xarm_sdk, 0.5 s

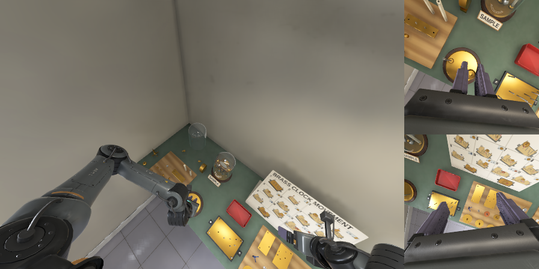R 404 -249 347, 24 9 -97, 35 -94 0, 94. L 315 159 175, 46 6 -89, 15 -99 1, 18. Base. Camera 221 40 966, 49 32 -81, 55 -84 0
right.set_servo_cartesian([404.3, -249.1, 347.4, 180.0, -15.1, 20.2])
right.set_gripper_position(850)
left.set_servo_cartesian([314.9, 158.8, 175.5, 179.3, -27.5, 9.0])
left.set_gripper_position(160)
base.move(0.0, 0.0, 0.0)

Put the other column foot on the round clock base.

right.set_servo_cartesian([404.1, -248.5, 347.2, 180.1, -15.1, 20.2])
left.set_servo_cartesian([311.5, 134.6, 151.8, 179.4, -28.2, 5.5])
left.set_gripper_position(0)
